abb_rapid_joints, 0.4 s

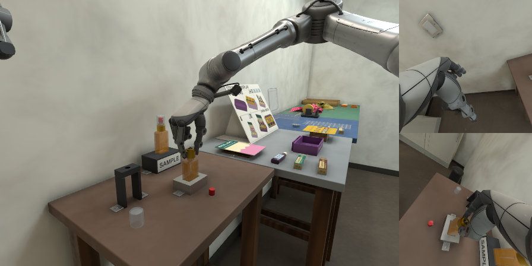R joints 119 86 -128 116 124 -30 -25, 583 -343 102, -2 -1 -100, 62 79 -2, 13, tips 15 29 134, 17 67 135, 7 49 68, -11 46 60. L joints 97 44 -58 99 70 -97 72, 690 53 319, 0 0 -100, -100 0 0, 104, tips 9 10 133, 25 -112 135, 6 -113 135, -11 -113 131. Torso joints 578. Camera 446 204 292, 19 -95 -24, -98 -20 1
T_ROB_R: MoveAbsJ [119.2,86.1,-128.3,115.9,124.2,-30.5,-24.7], vmax, fine, tool0;
T_ROB_R: g_MoveTo 12.7;
T_ROB_R: Set_thumb [15.0,28.7,133.8];
T_ROB_R: Set_index [16.6,66.7,135.3];
T_ROB_R: Set_middle [6.9,48.5,67.5];
T_ROB_R: Set_ring [-11.0,46.5,60.0];
T_ROB_L: MoveAbsJ [96.8,43.7,-58.3,99.1,70.2,-96.8,72.3], vmax, fine, tool0;
T_ROB_L: g_MoveTo 103.7;
T_ROB_L: Set_thumb [8.8,9.9,133.1];
T_ROB_L: Set_index [24.9,-112.4,134.9];
T_ROB_L: Set_middle [6.5,-112.6,135.3];
T_ROB_L: Set_ring [-11.3,-113.2,131.3];
Set_torso [577.7];

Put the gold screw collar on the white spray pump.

T_ROB_R: MoveAbsJ [126.7,86.9,-143.9,126.2,74.4,-22.1,38.7], vmax, fine, tool0;
T_ROB_R: g_MoveTo 0.0;
T_ROB_R: Set_thumb [14.0,43.7,129.9];
T_ROB_R: Set_index [18.6,52.7,131.2];
T_ROB_R: Set_middle [6.9,48.6,67.5];
T_ROB_R: Set_ring [-11.0,45.7,60.7];
T_ROB_L: MoveAbsJ [96.9,43.6,-58.3,98.9,70.2,-96.8,72.3], vmax, fine, tool0;
